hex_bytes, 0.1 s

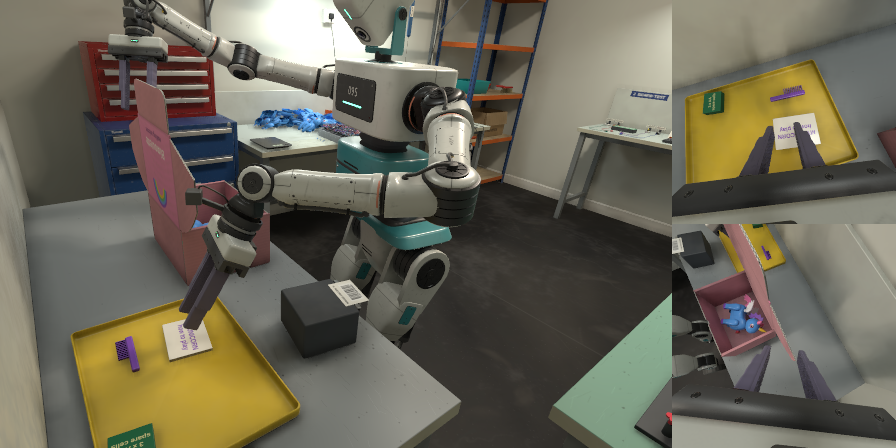R -495 183 1045, 1 93 -37, -100 0 -4, 50. L -224 445 559, -44 87 -24, -46 1 89, 37. Base. Camera 519, 3 42 91, 100 -6 0

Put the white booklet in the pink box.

8008008008008008009C77F583383680080080066E800800800
